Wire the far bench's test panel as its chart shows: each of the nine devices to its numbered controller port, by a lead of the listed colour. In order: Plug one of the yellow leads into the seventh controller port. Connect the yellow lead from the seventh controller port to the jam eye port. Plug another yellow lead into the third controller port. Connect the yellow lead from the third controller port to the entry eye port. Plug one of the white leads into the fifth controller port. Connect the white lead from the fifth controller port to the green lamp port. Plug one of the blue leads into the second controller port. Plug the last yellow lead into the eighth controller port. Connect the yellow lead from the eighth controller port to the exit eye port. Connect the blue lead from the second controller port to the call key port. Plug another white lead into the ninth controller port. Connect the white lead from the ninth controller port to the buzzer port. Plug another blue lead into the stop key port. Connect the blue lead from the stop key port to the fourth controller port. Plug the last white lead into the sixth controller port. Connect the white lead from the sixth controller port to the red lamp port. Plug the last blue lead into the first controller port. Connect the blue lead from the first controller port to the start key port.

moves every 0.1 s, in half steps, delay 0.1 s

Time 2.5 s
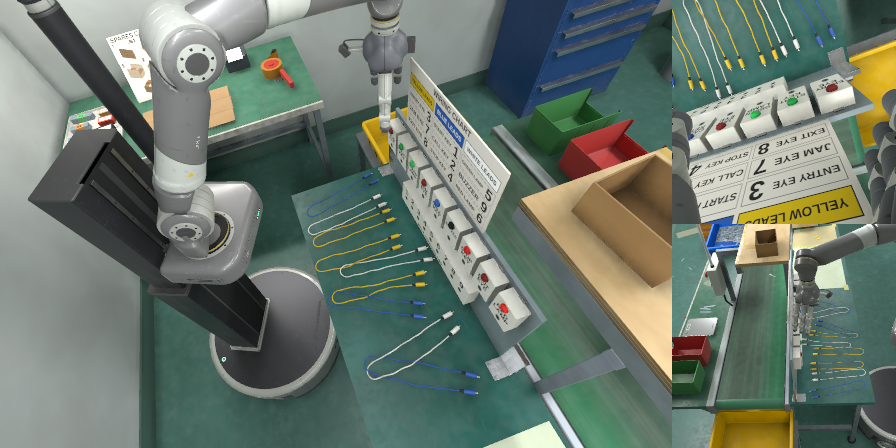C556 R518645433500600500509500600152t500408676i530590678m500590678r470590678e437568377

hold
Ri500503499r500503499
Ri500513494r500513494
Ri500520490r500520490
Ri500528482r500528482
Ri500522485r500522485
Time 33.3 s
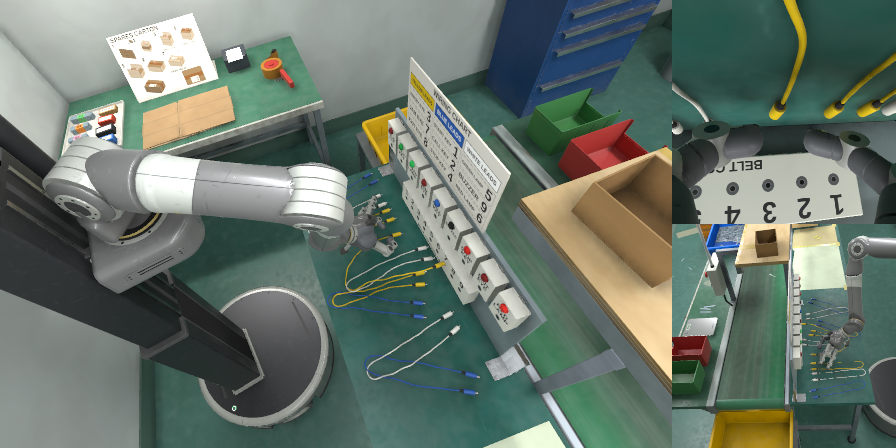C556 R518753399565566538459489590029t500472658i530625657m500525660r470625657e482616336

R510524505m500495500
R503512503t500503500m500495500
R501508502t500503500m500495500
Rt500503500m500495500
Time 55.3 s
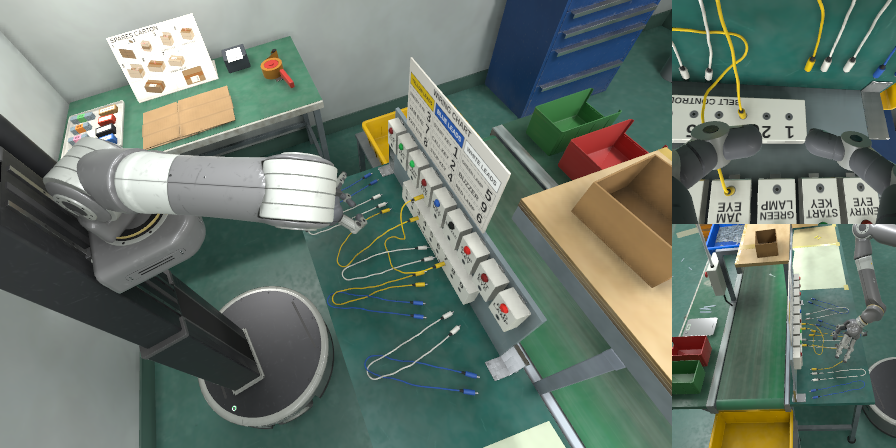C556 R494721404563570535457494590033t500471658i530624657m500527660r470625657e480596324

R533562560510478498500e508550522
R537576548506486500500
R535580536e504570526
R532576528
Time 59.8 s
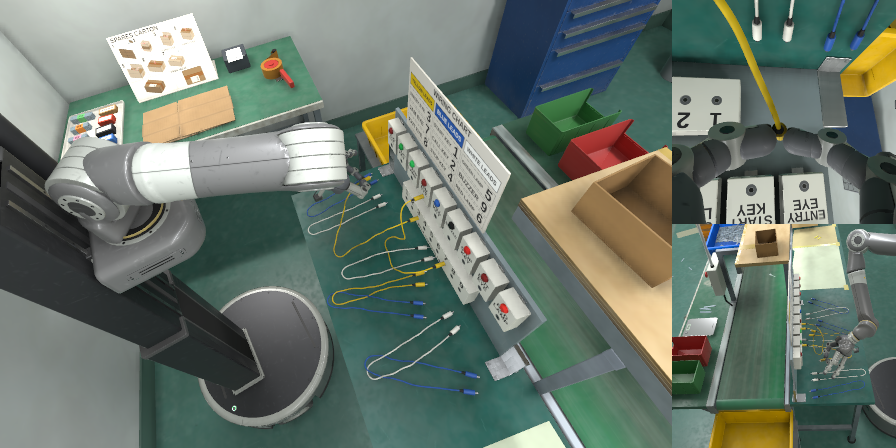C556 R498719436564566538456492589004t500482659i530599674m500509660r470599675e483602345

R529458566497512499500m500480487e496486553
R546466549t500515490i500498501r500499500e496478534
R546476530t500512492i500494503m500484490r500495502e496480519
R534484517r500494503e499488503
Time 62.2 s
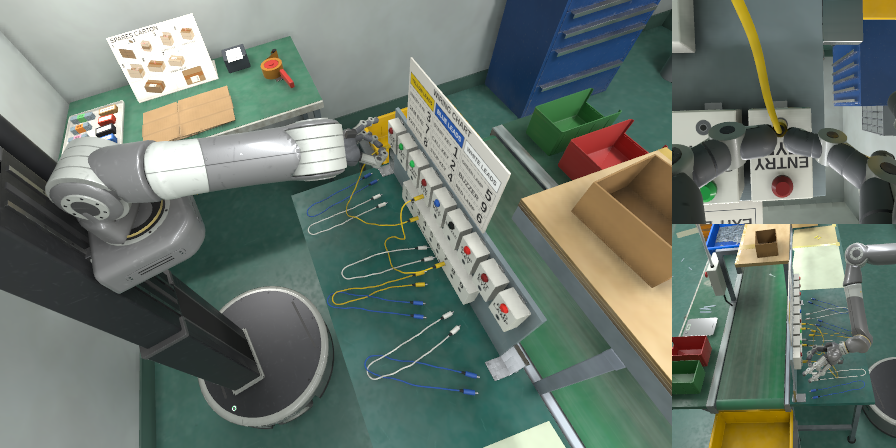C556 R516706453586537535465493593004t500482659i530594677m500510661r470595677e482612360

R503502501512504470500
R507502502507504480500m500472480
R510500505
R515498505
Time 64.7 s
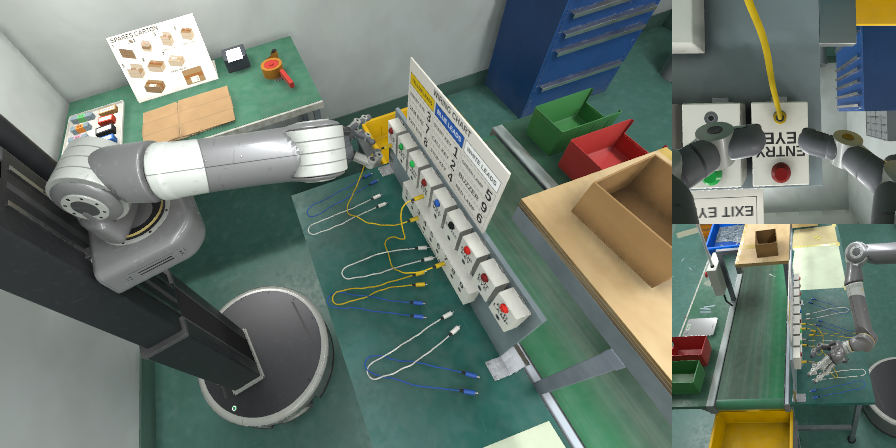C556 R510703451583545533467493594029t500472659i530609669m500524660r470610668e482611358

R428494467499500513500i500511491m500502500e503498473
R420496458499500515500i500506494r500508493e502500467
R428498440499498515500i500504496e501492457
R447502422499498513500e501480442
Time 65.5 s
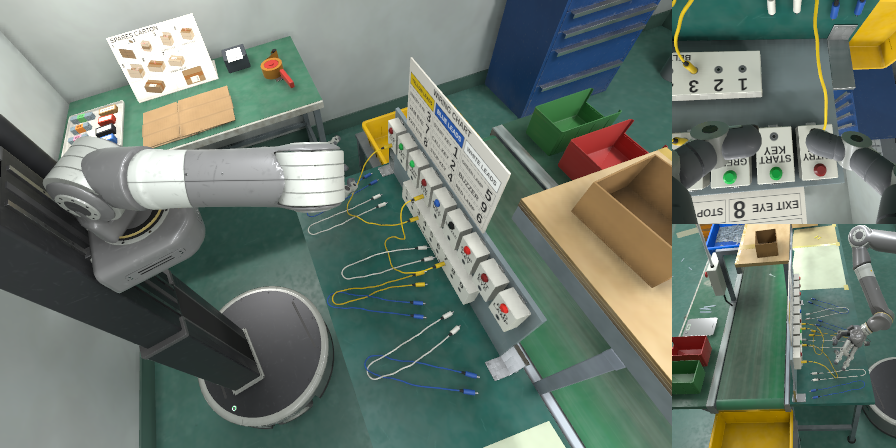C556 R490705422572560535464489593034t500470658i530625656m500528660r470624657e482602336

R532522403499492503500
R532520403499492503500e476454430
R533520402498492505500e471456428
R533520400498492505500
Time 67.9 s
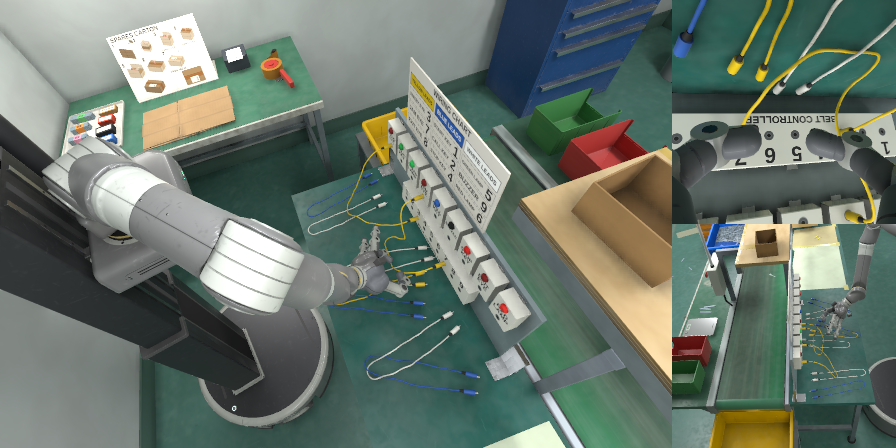C556 R521734360560566545449489585034t500470658i530625657m500528660r470624657e468595295

R542520544e522524536
R542524542500502500500e519530533
R542532531500502500500
R539540519
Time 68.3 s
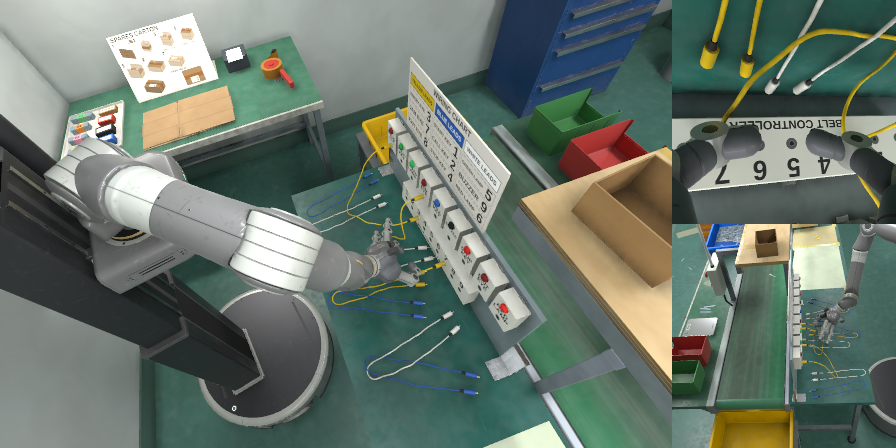C556 R530740369561566544451488586034t500470658i530625657m500528660r470624657e473601303

R532538511
R522532509
R512518504
hold
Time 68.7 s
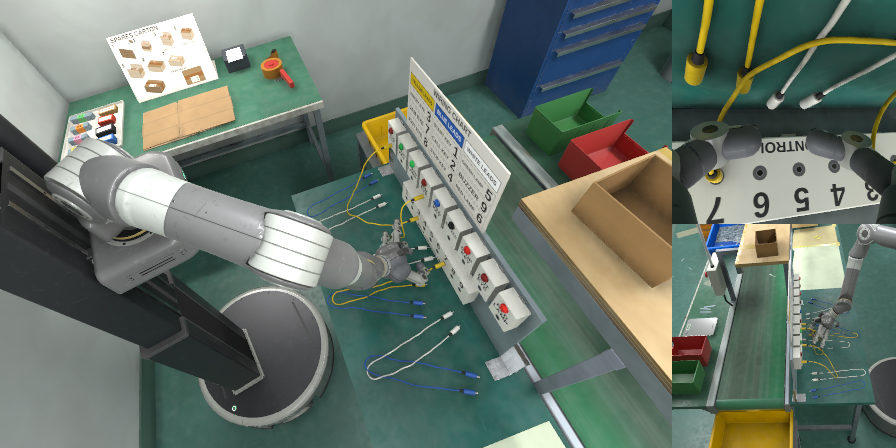C556 R536747372561566543451489586034t500470658i530625657m500528660r470624657e475610308

hold
hold
R522524513t500504500m500496500
R541546523t500505500m500495500
R538550522500502500500m500495500e504558526
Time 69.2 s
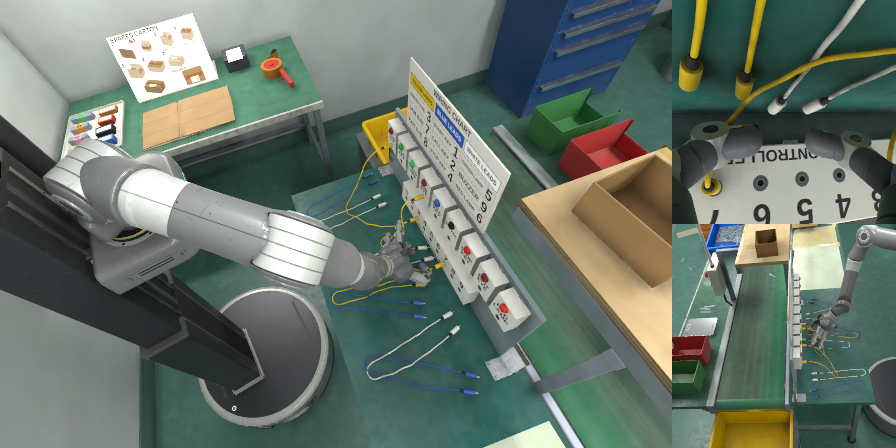C556 R538749372561566543451489586033t500471658i530625657m500527660r470625657e476613310

R528540513t500503500m500495500e498544518
R517526506t500502500m500495500
R510520505t500502501m500495500
R508516505t500503501m500495500
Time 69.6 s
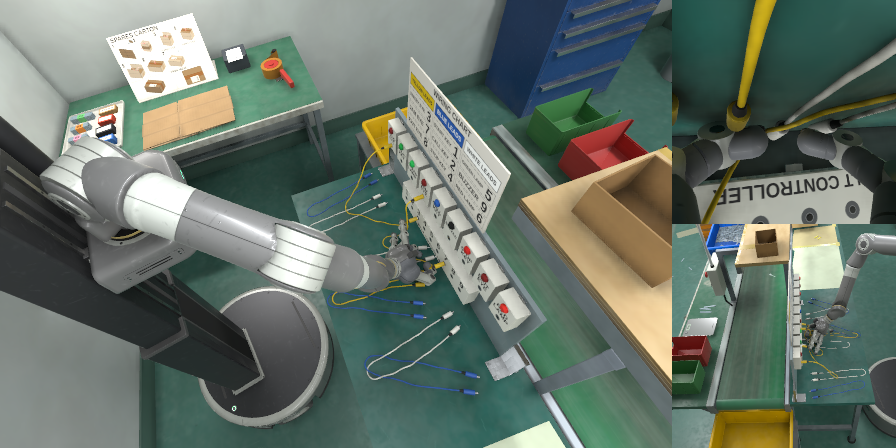C556 R544757375561565545450487586022t500475657i530625657m500521660r470633648e475623312

Rt500503501m500495500
Rt500504500m500495500
Rt500504500m500495500
Rt500504500m500495500
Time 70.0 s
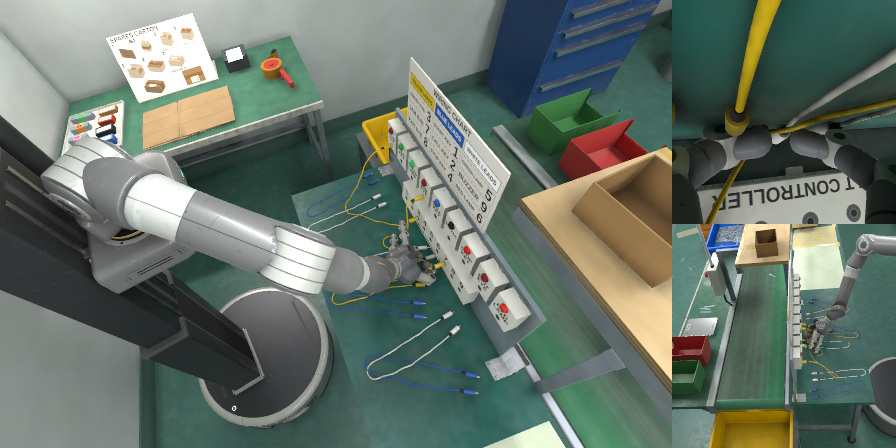C556 R544758376561565546450486585012t500479658i530625656m500514660r470634647e475624312

Rt500504500m500495500
Rt500504501m500501500
Rt500504500
Rt500504500m500502499
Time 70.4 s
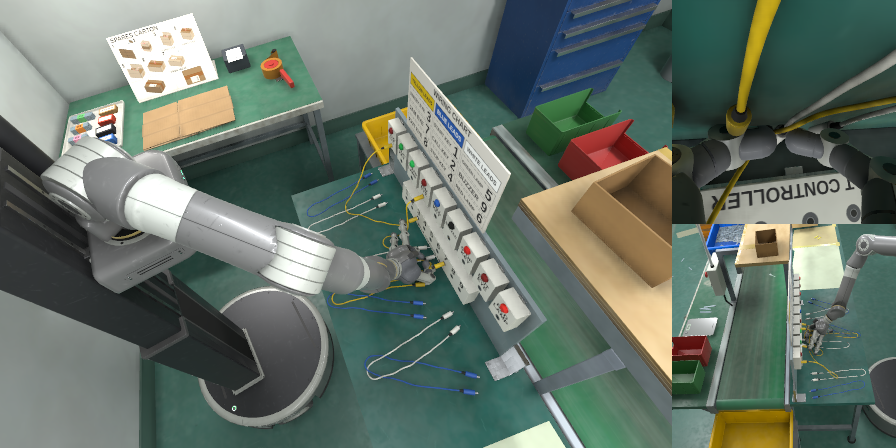C556 R544758376561565546450486585006t500483658i530625656m500512661r470634648e475624312

R505508502t500504500
R505500502t500504500
R503492501t500504500
R497482497t500504500
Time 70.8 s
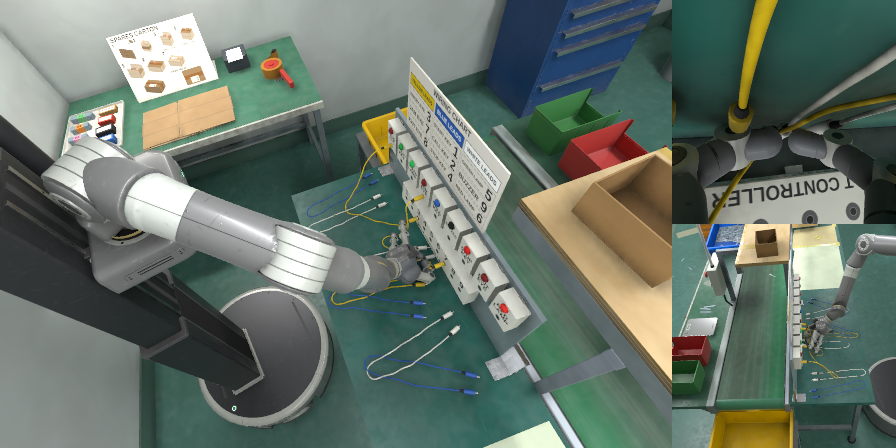C556 R544757376561565546450487585003t500487657i530625657m500514660r470633648e475623312

R488472490t500504500
R475462484t500504500
R468460478t500504500
R477476483
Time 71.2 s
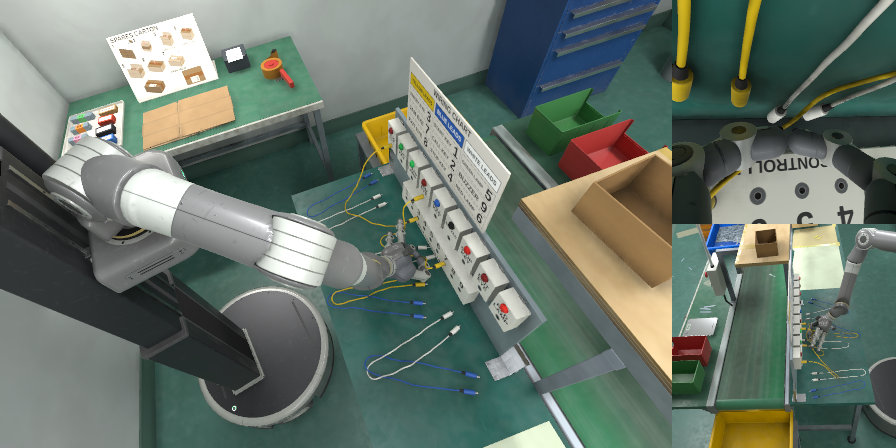C556 R539751373561566544451489586000t500491658i530625657m500514660r470626655e476616311

Rt500504500
R498500501t500502498i500499501m500495497r500499501
Rt500508494i500496503m500484491r500495505
Rt500513490i500492506m500475484r500493506
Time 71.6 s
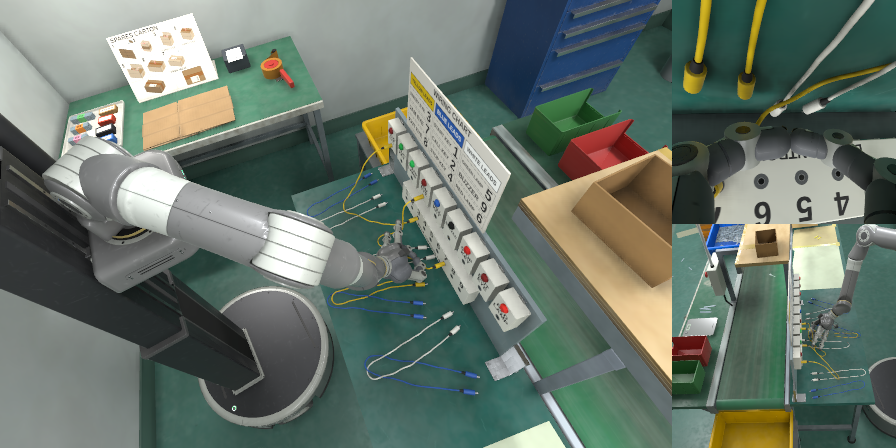C556 R537749372562566543452489587000t500493657i530625657m500513659r470625657e475612310

Rt500514489i500492507m500474482r500492506
Rt500514490i500492506m500475483r500490508
Rt500514490i500492506r500493505
Ri500491506r500496503
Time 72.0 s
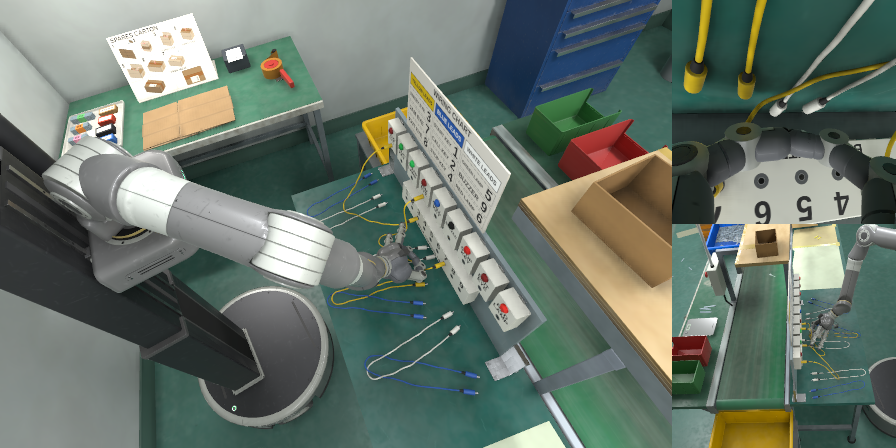C556 R537749372562566543452489587000t500494656i530615665m500511658r470612668e475612310

Ri500497502
R493490498499500503500t500511492i500503498m500479486r500500499
R476474494498500505500t500496498i500509494m500494495r500506495
R459460492494498507500t500481502i500517487m500513501r500511492
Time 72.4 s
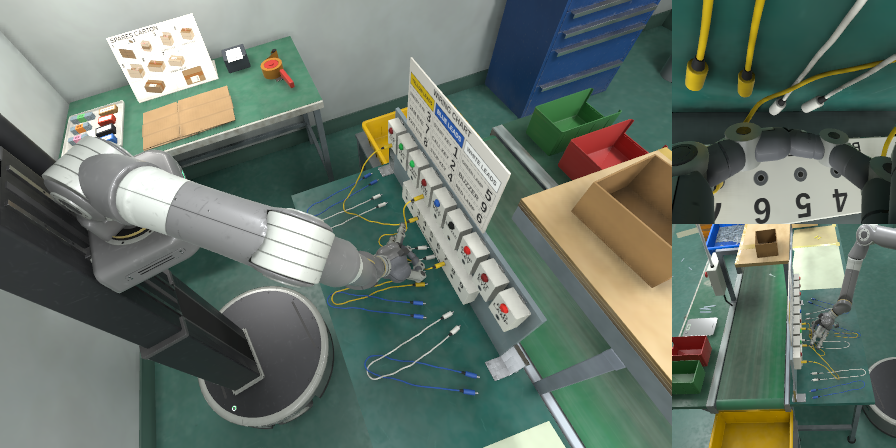C556 R536748371561567542452489587000t500494656i530604673m500511658r470609669e476610310

R446454493489498511500t500479502i500514489m500520502e502420510
R437460498486498518500t500479503i500509493m500520503
R432478507481496524500t500485502i500506495
R434496517476496528500t500491501i500506495r500505496
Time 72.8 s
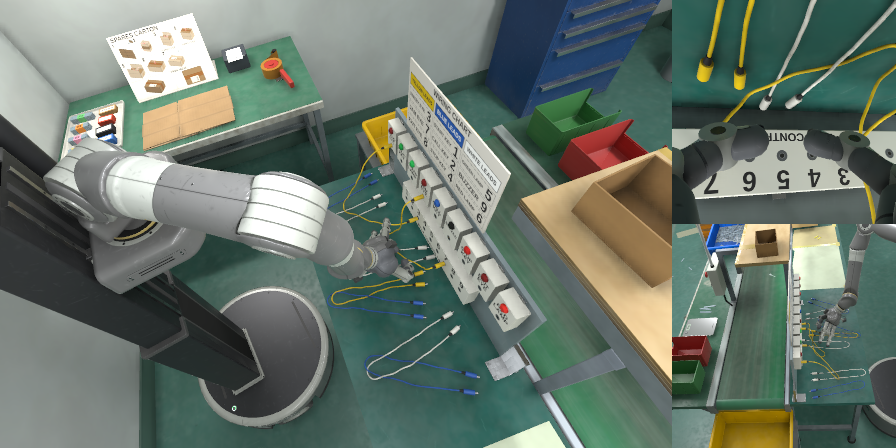C556 R523739370553577537452491587031t500474658i530616664m500528660r470617664e476594313

R439512519475496529500r500505496
R446526521476496528500t500498500i500505496r500505496
R454542520479498525500i500505496r500505496
R464552518483498522500i500505496
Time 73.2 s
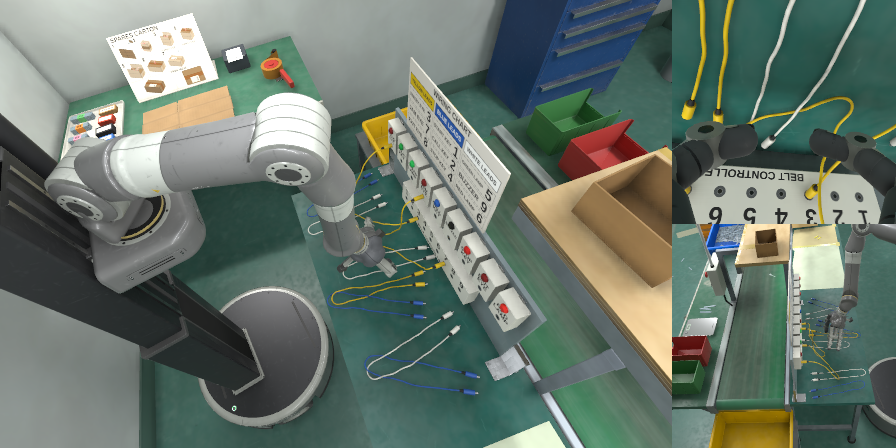C556 R510743374535591524450496586040t500467658i530619662m500530660r470622660e480583335

R478548515489498515500i500504496
R488532509492500507500r500502498
Ri500503497
R499502503i500503497
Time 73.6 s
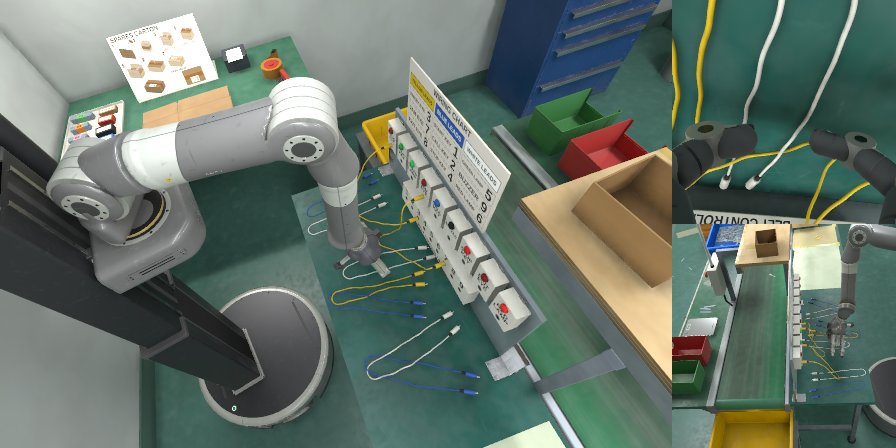C556 R505752376526595517450498586040t500467658i530621660m500530660r470623659e481588350

R501500502
R500500500
hold
Ri500503497
R499506498497500503500
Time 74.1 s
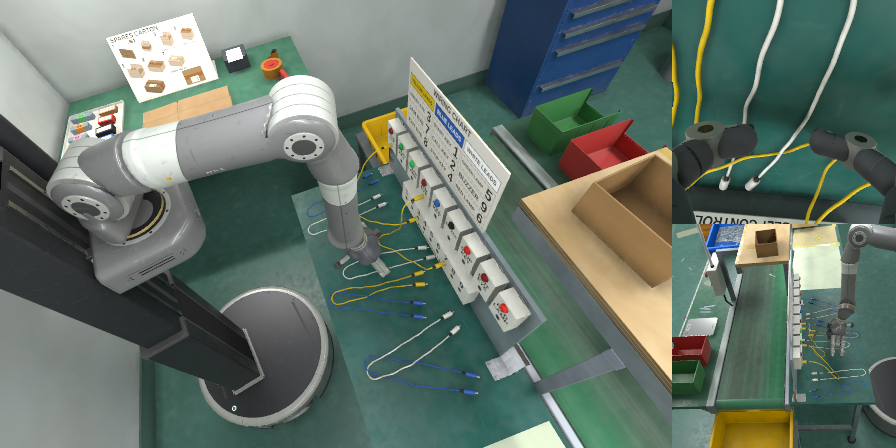C556 R505752376526595517450499586040t500467658i530620661m500530660r470623659e481588352

R501516497493500509500
R500524500492500512500i500503497
R500526500491500510500
R499524498494500507500i500503497
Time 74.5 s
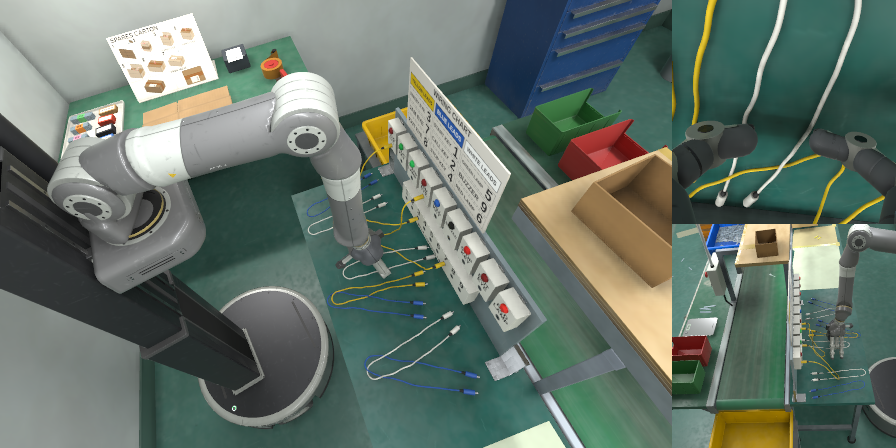C556 R505756376520597512450499586040t500467658i530619662m500530660r470623659e481590356

R500520500i500506494
R495516498498500501500i500507494
R488510496i500507494
R479506495i500505495
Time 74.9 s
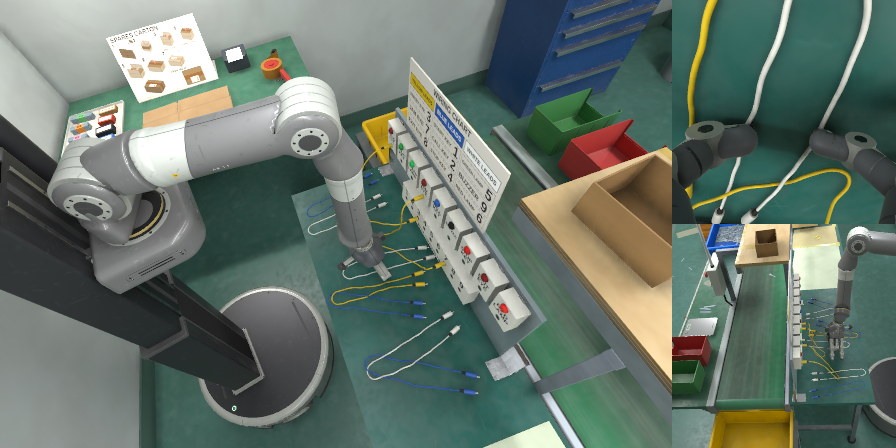C556 R505759375518598511450500586040t500467658i530622660m500530660r470623659e482593359

R467504491i500503496
R457504488i500500499e502504493
R453504484i500499501e503502484
R451504482i500499501e501502491
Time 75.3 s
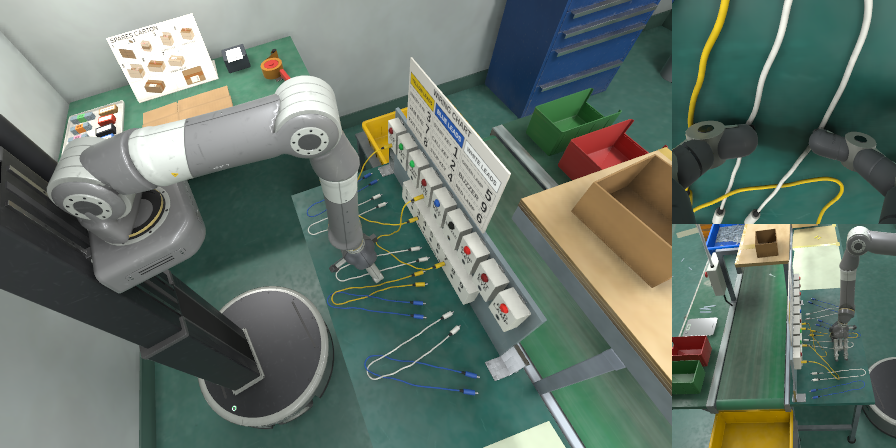C556 R498759373518598510450500586040t500467658i530623659m500530660r470623659e482593359

R449504483i500499500
R447504484i500500499
R448504481
R450506480i500501498
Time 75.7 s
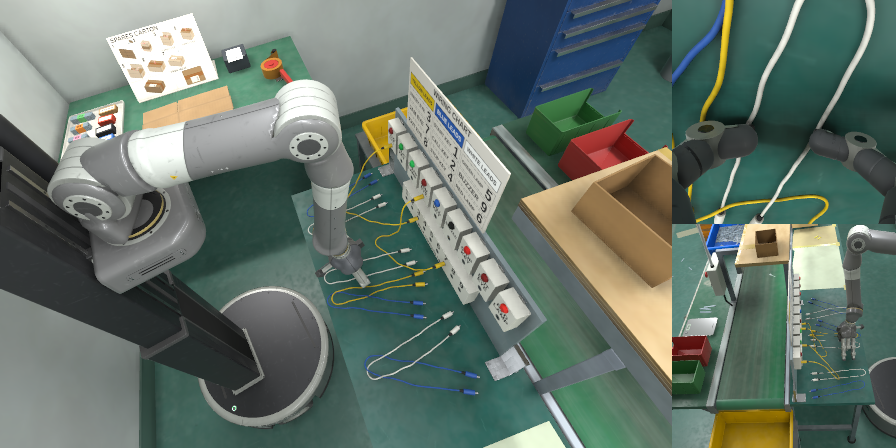C556 R487759370518598511450500587040t500467658i530621660m500530660r470623659e482593356

R449506483i500502497
R449504483i500502496
R453506484i500503496
R461506487i500503495
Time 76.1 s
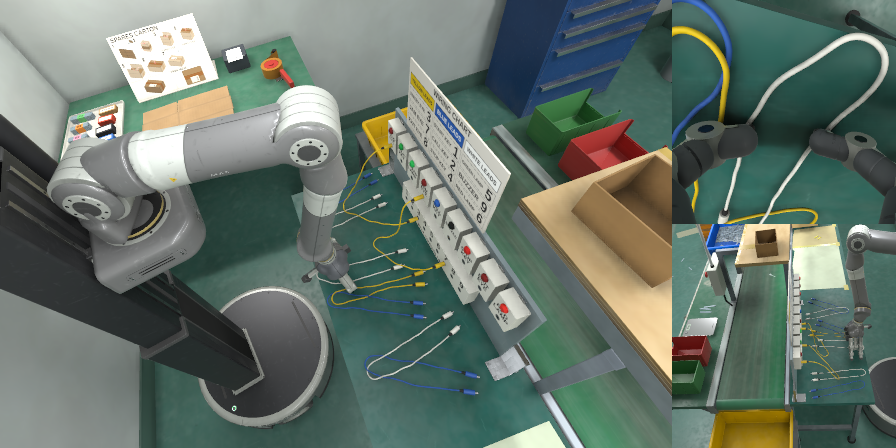C556 R478759367517598511450499587040t500467658i530621660m500530660r470623659e482594354

R469504491i500504494e502510499
R476500494i500505493
R488490496i500507492
R499476496502500493500i500508490
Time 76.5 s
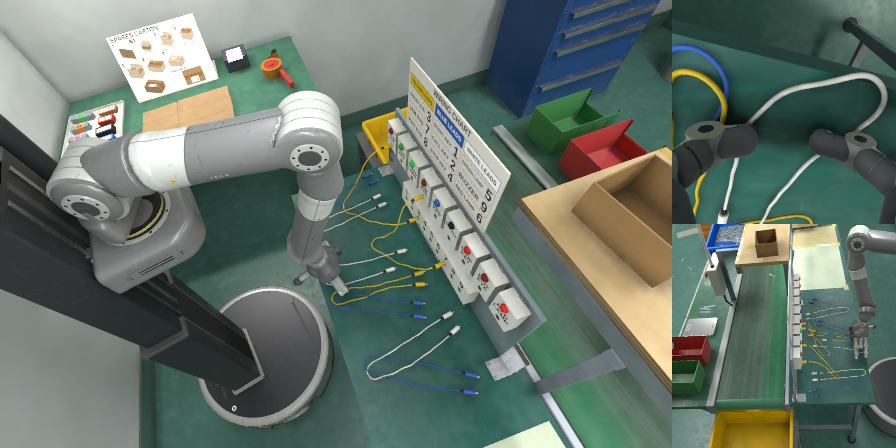C556 R472759364517598510450500587040t500467658i530622659m500530660r470623659e482595352

R509462495508502486500i500508492
R522454492514506482500i500503497
R538448488521508475500i500500499
R546450485522506473500e487488394
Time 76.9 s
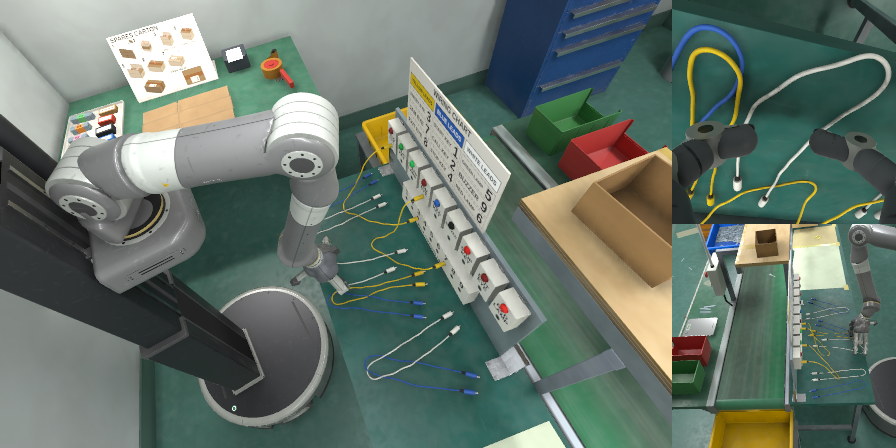C556 R474751363526595515452499588040t500467658i530625657m500530660r470623659e482590344

R543458488519506478500i500501499e485490403
R531472492513504484500
R514488497i500503497
Ri500505496
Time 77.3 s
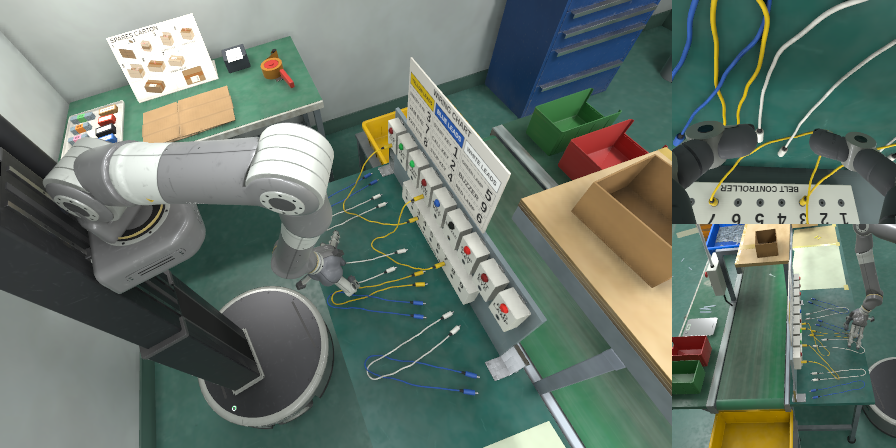C556 R483742361542587526456495589040t500467658i530620661m500530660r470623659e479587326

hold
Ri500503497
Ri500504496
Re504500522
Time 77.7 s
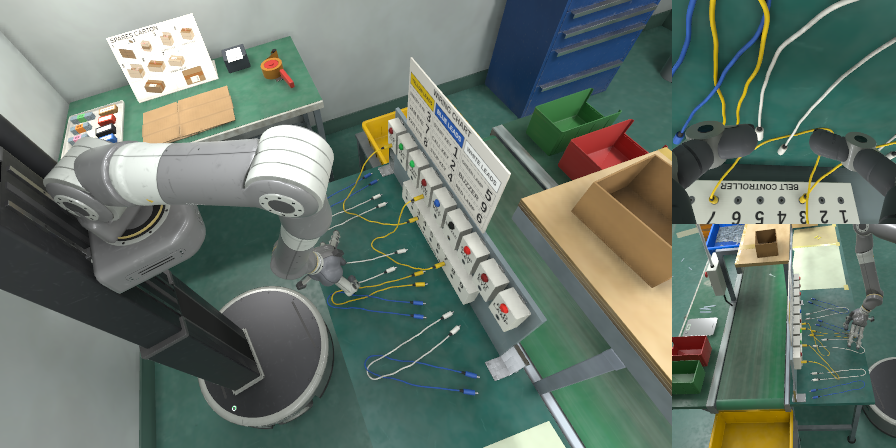C556 R484742361542587526455495589040t500467658i530621660m500530660r470623659e479588325

Ri500503497e507498540
Re506498538
R505498509502502495500t500509499i500504497m500492500r500502498e505506524
R515494522508504486500t500513499m500488500e504522505
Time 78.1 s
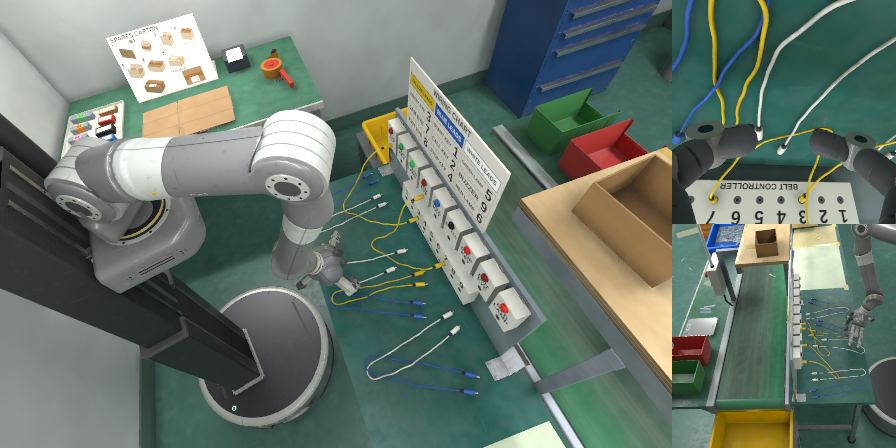C556 R484741362543586527455495589040t500467658i530620661m500530660r470623659e480587331

R522490536511506479500t500509500m500492500e503536486
R528488547513506472500t500503498i500501499m500494497r500501499e503550475
R530488551516506468500t500498500i500501499m500497500r500503497e502564471
R531488553516506468500t500501500r500503497e498572467
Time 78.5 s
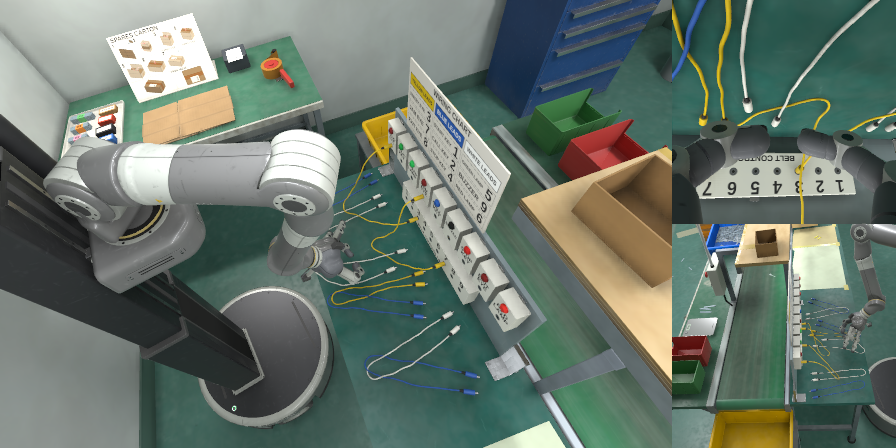C556 R490739370558575532458494591020t500476657i530624657m500520659r470621660e481594330

R532486552516508468500
R532486552518508468500t500501500
R531488553518506468500t500507497i500496503m500489495r500501499
R532488552516506468500t500503500i500500499m500499500r500504497
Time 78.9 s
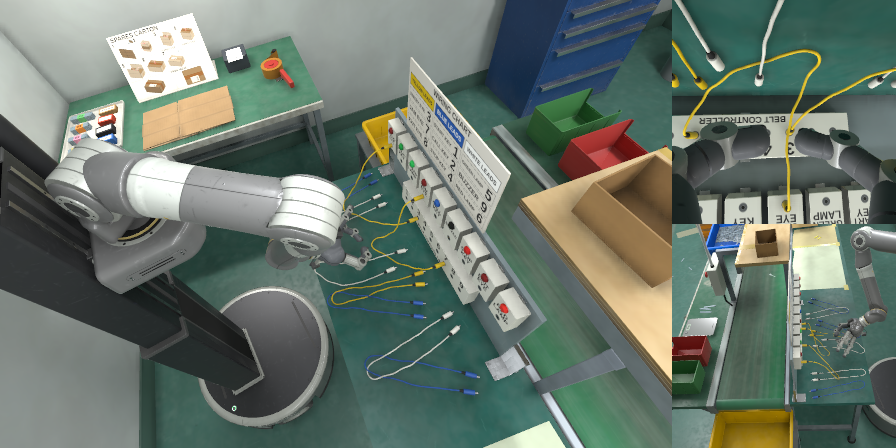C556 R497736382575555536462492592018t500477658i530625657m500518660r470621660e480609324

R533488554516506468500t500504498i500498502m500494497r500502498
R531488554518506468500t500500501i500503498m500505502r500504496
R536490550517506470500m500504502
R544494548513506474500
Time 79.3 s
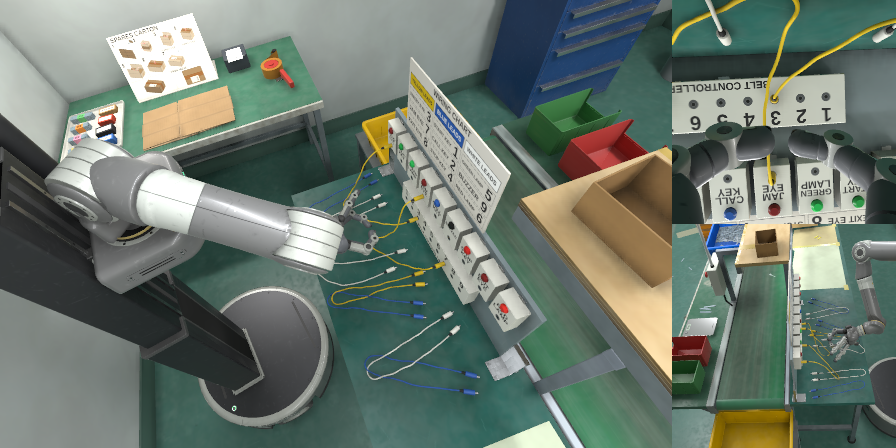C556 R505732394587532537464489593011t500480657i530624657m500515658r470623658e477627322

R552500542508504482500
R560506535
R564508523e506494528
R564510510502498499500
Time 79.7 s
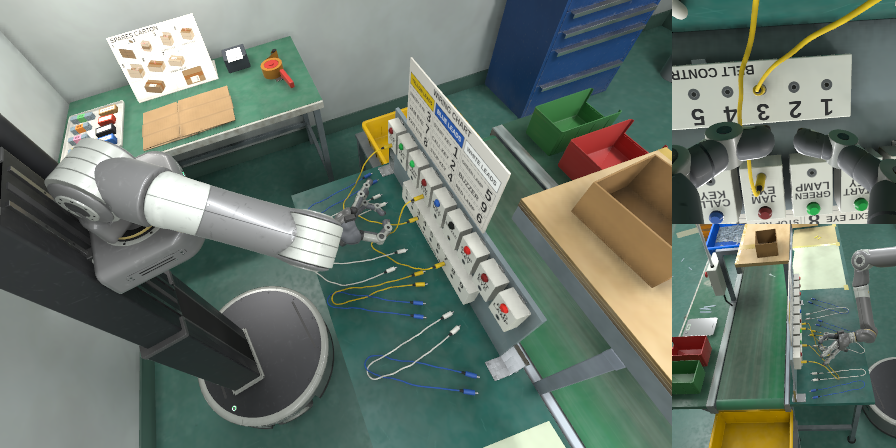C556 R517733403591520536466488593014t500480658i530625657m500518660r470625657e476636327

R551510494
R533508475
R517502472
hold
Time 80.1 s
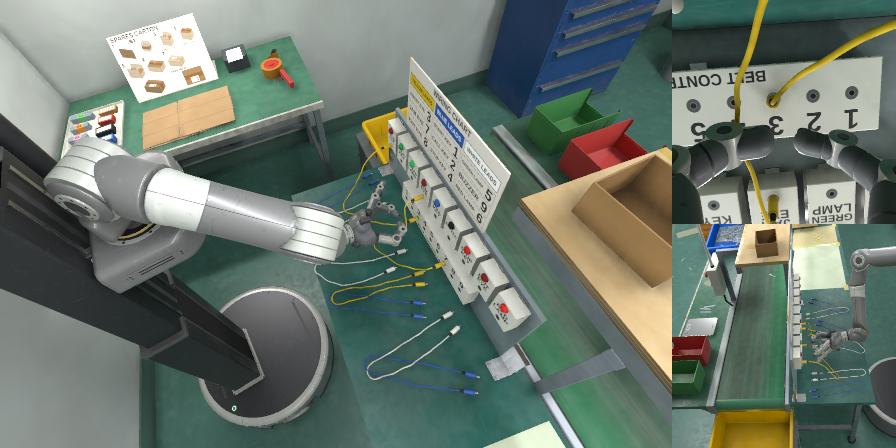C556 R527734400591520537465487593014t500480658i530625657m500518660r470625657e477634330

R501500497
hold
hold
R513514506
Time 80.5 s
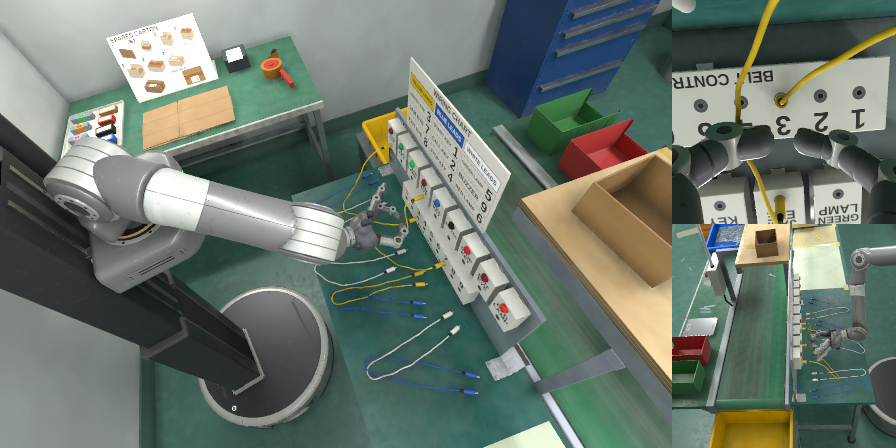C556 R528734399591520537465487593014t500480658i530625657m500518660r470625657e477633329

R524528512
R522528513
R516518509
R510508503
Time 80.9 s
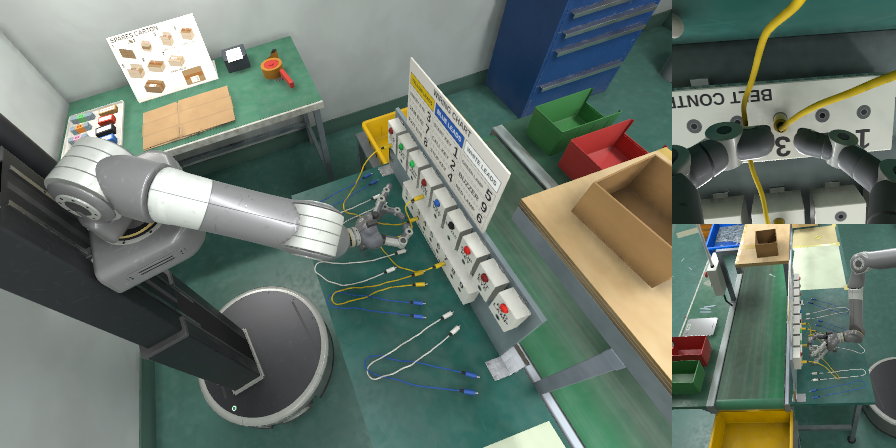C556 R532739401591520537465488593014t500480658i530625657m500518660r470625657e477637333

R505504502
hold
Rt500499501
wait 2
Rt500505500m500495500
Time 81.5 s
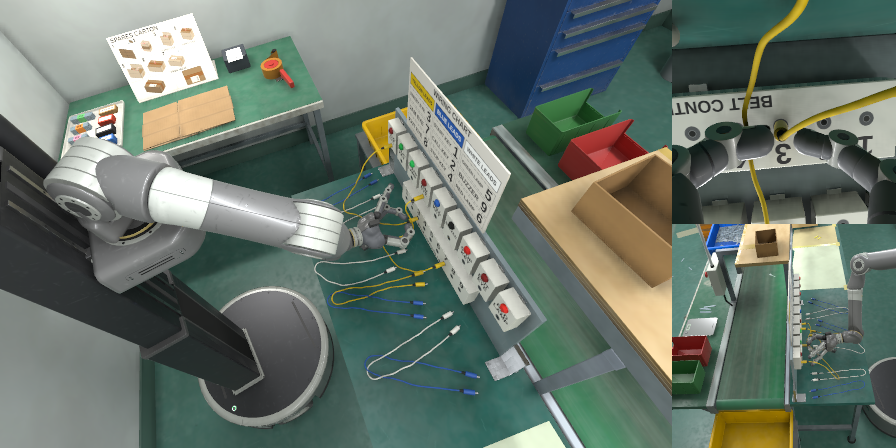C556 R533740402591520537465488593015t500480658i530625657m500518660r470625657e477637334

hold
Rt500505500m500495500
Rt500504500m500495500
Rt500499500m500495500
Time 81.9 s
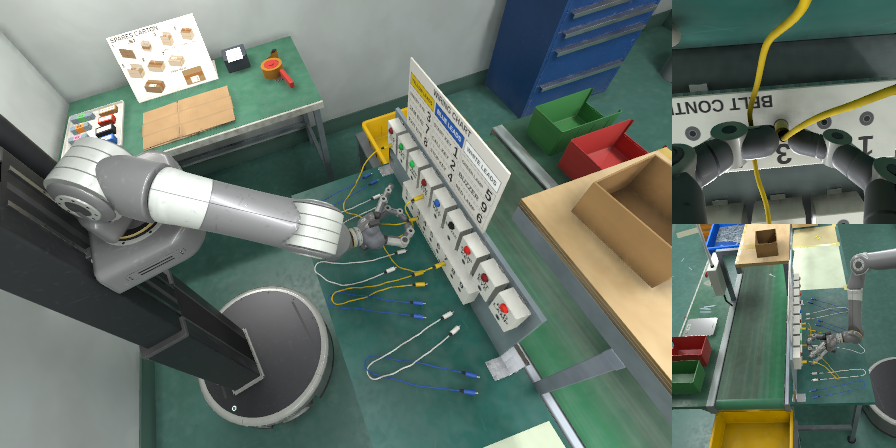C556 R533740402591520537465488593006t500484658i530625657m500513660r470625657e477637334

Rm500498500
Rt500506496i500498502m500489494r500497503
Rt500506497i500496504m500492495r500494505
Rt500505498m500495497r500493506
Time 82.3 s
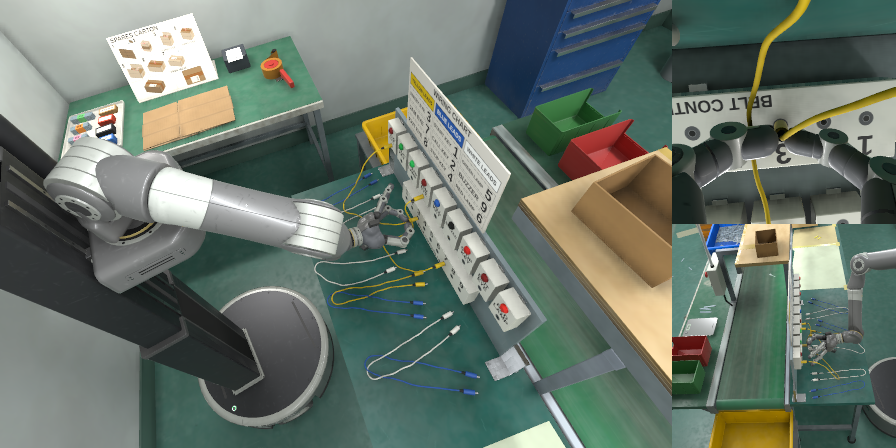C556 R533740402591520537465488593003t500483658i530624658m500510660r470624658e477637334

Ri500496503r500494505
R503500501t500505497m500494497r500496503
R505500502t500506497i500497502m500493496r500497503
R510498505i500495504m500492496r500497502
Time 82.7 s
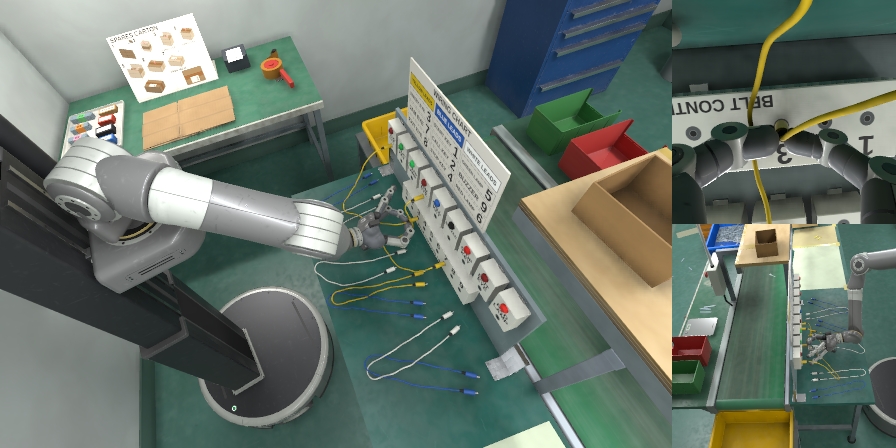C556 R533740402591520537465487593003t500484658i530619661m500510660r470617663e477637334

R513498506
R515498505t500507496i500495504m500491496r500501499
R517498506
R519498506t500509495m500490496
